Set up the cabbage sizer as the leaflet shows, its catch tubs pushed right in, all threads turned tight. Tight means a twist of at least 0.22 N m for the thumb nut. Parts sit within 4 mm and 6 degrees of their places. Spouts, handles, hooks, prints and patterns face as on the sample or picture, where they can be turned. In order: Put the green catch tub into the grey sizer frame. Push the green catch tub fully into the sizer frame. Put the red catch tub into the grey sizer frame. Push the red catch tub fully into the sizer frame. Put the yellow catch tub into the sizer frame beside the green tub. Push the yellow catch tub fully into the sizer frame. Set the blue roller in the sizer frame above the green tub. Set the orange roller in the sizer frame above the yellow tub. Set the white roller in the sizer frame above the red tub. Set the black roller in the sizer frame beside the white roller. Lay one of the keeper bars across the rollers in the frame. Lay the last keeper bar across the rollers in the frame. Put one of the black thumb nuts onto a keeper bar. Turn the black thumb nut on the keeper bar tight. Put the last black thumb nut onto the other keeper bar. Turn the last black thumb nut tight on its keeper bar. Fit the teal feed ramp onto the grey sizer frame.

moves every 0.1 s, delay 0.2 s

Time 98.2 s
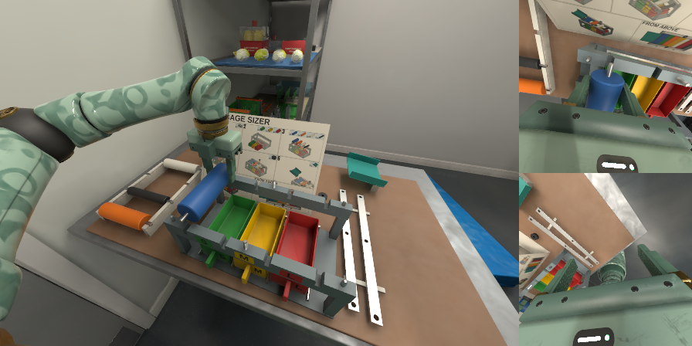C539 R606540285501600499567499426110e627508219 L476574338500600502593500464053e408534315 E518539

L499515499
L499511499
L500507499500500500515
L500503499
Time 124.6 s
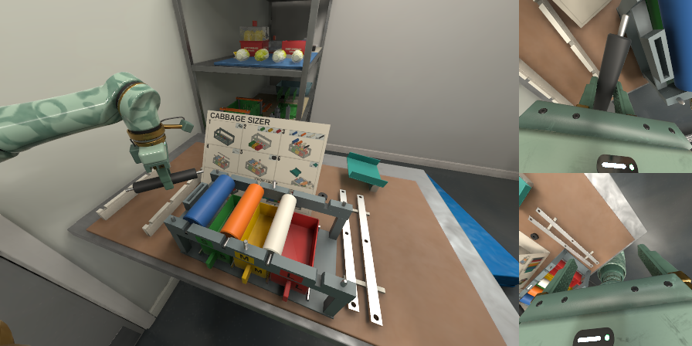C539 R606540285501600499567499426110e627508219 L444576337499600501555501416029e385532297 E518539

L542478483500466500500
L544479482500470499500e529488521
L546483481500481499500e533489521
L548487480500492500500e539490522
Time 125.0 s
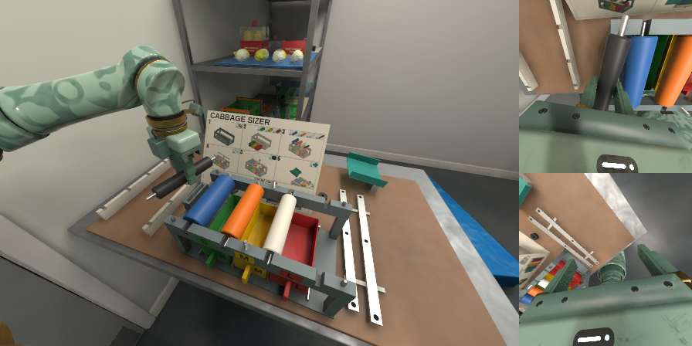C539 R606540285501600499567499426110e627508219 L462567330499600501588501453029e397527306 E518539

L550492480e543491521
L552496480e547495520
L552501480500500499500
L551505480
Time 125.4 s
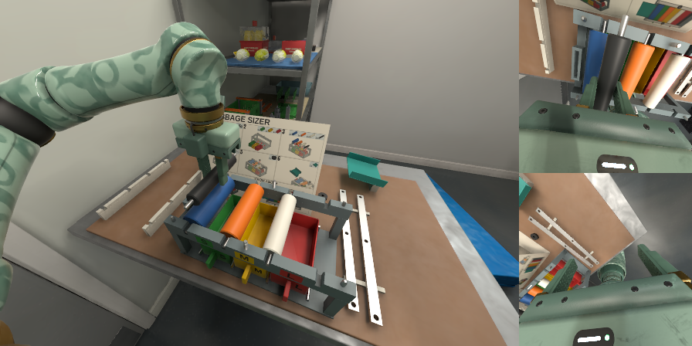C539 R606540285501600499567499426110e627508220 L483562321499600500593501464029e415523316 E518539

L551507479
L551508479
L551508480
L551508480
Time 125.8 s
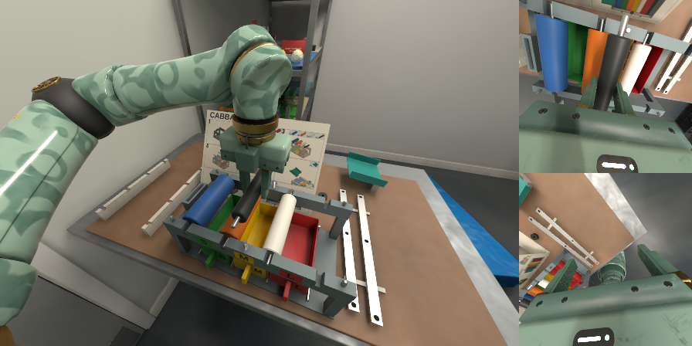C539 R606540285501600499567499426110e627508219 L505564312500600500594501465029e437524321 E518539

L549507481
L546508482
L535511486
L522514492
